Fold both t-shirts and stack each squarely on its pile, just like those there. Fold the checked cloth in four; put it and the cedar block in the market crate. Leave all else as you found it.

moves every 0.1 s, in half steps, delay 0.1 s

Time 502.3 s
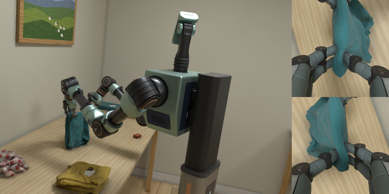C511 R420611647446584493428458555005t500490643i512512646m488512646e513598614 L405610626492584553571542443005t500510644i512488646m488488646e465595549

R465468526514502517500 L465466526514498517500
R461468529514502517500 L462468526514498517500
R459468528514500517500 L459470528512498518500
R457470530514500517500 L457470530512498518500
R454470532514500520500 L454470532514498517500
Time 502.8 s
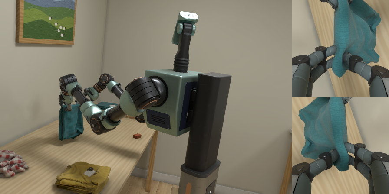C511 R410602655435576503435442549005t500490643i512512646m488512646e510594617 L394602634479576562564559450005t500510644i512488646m488488646e462592551

R455474534512500518500t500509497i500491497m500491497 L453474531514498517500t500491496i500509496m500509496
R452476533514500517500t500511495i500489496m500489496 L451476532514498517500t500489495i500511496m500511496
R452478533514502517500t500514493i500487494m500486494 L452478533513498516500t500486494i500513495m500513495
R455482534513502516500t500516492i500484493m500484493 L454480532511498517500t500484492i500515493m500515493
R460486530511500514500t500518490i500482492m500482492 L459484528510498515500t500482490i500517492m500517492
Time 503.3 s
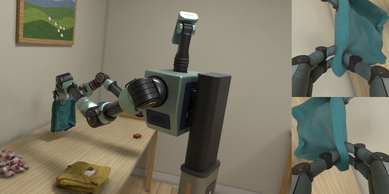C511 R395596665423563513446426541004t500491643i512512646m488512646e506585623 L380595644467563570554574459004t500510643i512489646m488488646e455582553

R465488526510500512500t500520489i500480491m500480491 L465490523510498512500t500480489i500519491m500520491
R471490521507500512500 L470492520509498511500t500480489
R475490517506500511500 L475492517508500509500
R482494512505500506500t500518491i500482492m500482492 L482492512505500506500t500485492i500515493m500515493
R489494509504500505500t500512494i500487494m500487494 L488494507504500505500t500491496i500511496m500510496
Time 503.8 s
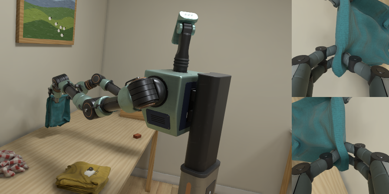C511 R386593672417554517454419535003t500492643i512512646m488512646e504579626 L371593651461554574547581465004t500509643i512488646m488489646e451575554

R495496504t500507497i500491496m500491496 Lt500493498i500509497m500508497
L502498499
Lt500492497m500509496
hold
Rt500508497 Lt500491496
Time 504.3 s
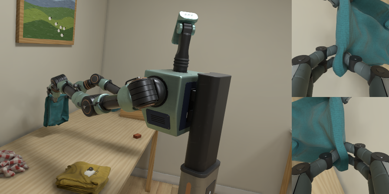C511 R385593673417553517455418534004t500491643i512512647m488512647e503578627 L369593652460553575546582466005t500510644i512489647m488488647e451574554

hold
hold
R504498499 Li500510496
hold
hold
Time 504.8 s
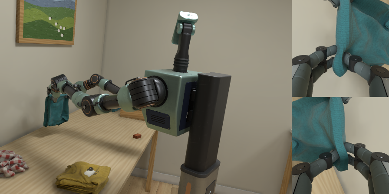C511 R385593673417553517455418534004t500491643i512512646m488512647e504578627 L369593652460553575546582466005t500510644i512489647m488488647e451574554

hold
L503496497
hold
hold
hold
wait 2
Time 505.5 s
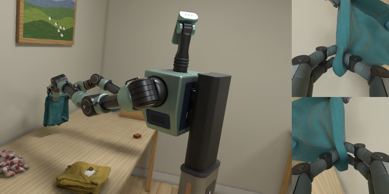C511 R385593673417553517455418534004t500491643i512512646m488512647e504578627 L369593652460553575546582466005t500510644i512489647m488488647e450574554

hold
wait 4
B500499500
B501496501
B502491502
B503485504
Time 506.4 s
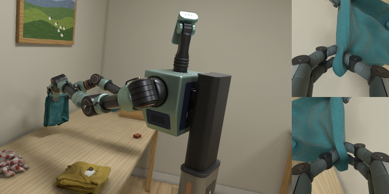C511 R385593674417553517455418534004t500491643i512512646m488512647e504578628 L369593652460553575546582467005t500510644i512489647m488488647e451574555

B503480505
B504475506
B505471507
B506466508
B507461509
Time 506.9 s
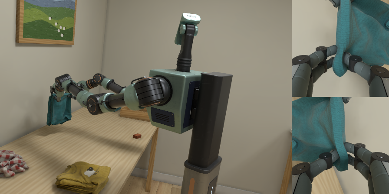C511 R388593682416553515454418533004t500491643i512512646m488512646e508578640 L373593661458553574547582468005t500510644i512489647m488488647e456574565

B508457510
B509453511
B509448512
B510445513
B511441514
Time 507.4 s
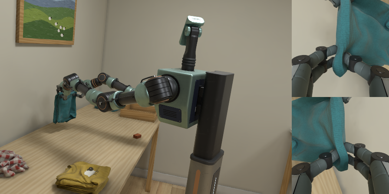C511 R392593697416553512453418531004t500491644i512512646m488512646e512578656 L377593675456553572548582469005t500510644i512489647m488488647e464574580

B511439514
B512435515
B512433516
B513431517
B513428517
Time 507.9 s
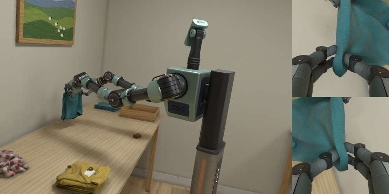C511 R397593721415553507451418528004t500491644i512512646m488512646e521578690 L384593698451553569550582472005t500510644i512489647m488488647e477574611

B514427517
B514425518
B515423518
B514423518
B515422518
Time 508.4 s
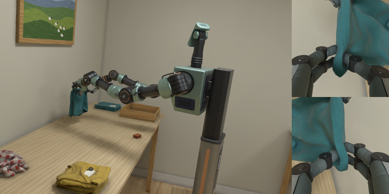C511 R402593748415553502449418525004t500490644i512512646m488512646e527578725 L390593724447553566551582476005t500510644i512489647m488488647e488574643

B514423518
B515422519
B514425518
B514425518
B514426518
